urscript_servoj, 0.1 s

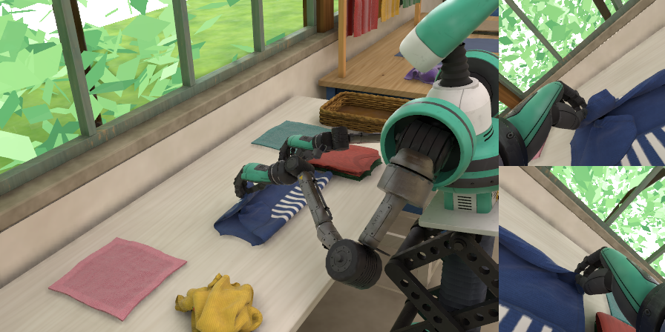R joints 32 34 -46 108 -14 -57 62, 592 -121 45, 50 -1 -86, 86 0 50, 0, tips 19 46 122, 25 59 127, 4 51 123, -12 50 122, -28 52 110. L joints 22 38 -30 121 -4 -62 49, 557 165 89, 47 -1 -88, -88 -1 -47, 0, tips 17 -47 121, 21 -59 126, 4 -54 123, -13 -52 122, -28 -53 109. Torso joints 236. Base. Camera -257 1318 880, 51 -73 -45, -84 -54 -7
servoj([0.5641, 0.5968, -0.8040, 1.8856, -0.2417, -1.0025, 1.0734]) # right
rq_move(255) # right
set_thumb([0.019, 0.046, 0.122]) # right
set_index([0.025, 0.059, 0.127]) # right
set_middle([0.004, 0.051, 0.123]) # right
set_ring([-0.012, 0.050, 0.122]) # right
set_little([-0.028, 0.052, 0.110]) # right
servoj([0.3828, 0.6578, -0.5302, 2.1183, -0.0625, -1.0735, 0.8605]) # left
rq_move(255) # left
set_thumb([0.017, -0.047, 0.121]) # left
set_index([0.021, -0.059, 0.126]) # left
set_middle([0.004, -0.054, 0.123]) # left
set_ring([-0.013, -0.052, 0.122]) # left
set_little([-0.028, -0.053, 0.109]) # left
set_torso([0.236])
set_base([0.000, 0.000, 0.0000])

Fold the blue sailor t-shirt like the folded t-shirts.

servoj([0.4967, 0.6017, -0.8036, 1.9001, -0.3921, -0.9500, 1.1585]) # right
set_thumb([0.019, 0.066, 0.112]) # right
set_index([0.020, 0.039, 0.118]) # right
set_middle([0.004, 0.048, 0.122]) # right
set_ring([-0.012, 0.049, 0.122]) # right
set_little([-0.028, 0.051, 0.110]) # right
servoj([0.2506, 0.6828, -0.5414, 2.1531, -0.2384, -0.9800, 0.9704]) # left
set_thumb([0.018, -0.065, 0.112]) # left
set_index([0.020, -0.042, 0.119]) # left
set_middle([0.004, -0.050, 0.121]) # left
set_little([-0.028, -0.054, 0.109]) # left
